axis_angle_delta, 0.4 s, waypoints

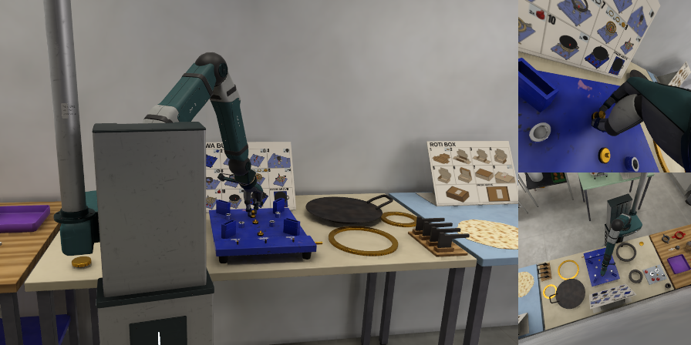R 415 -397 881, 0 0 -100, 64 -77 0, 9, tips 17 30 124, 15 62 125, 6 45 71. Base. Camera -1115 62 1464, 92 -29 -26, -29 -96 3

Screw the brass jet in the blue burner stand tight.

position: 0.0 0.0 0.0; rotation: -0.29 0.77 -0.57 0.1; gripper: 0.1; thumb: -1.6 0.6 0.0; index: 1.3 -0.5 0.0; middle: 0.0 0.0 -0.1
base: 0.0 0.0 0.0
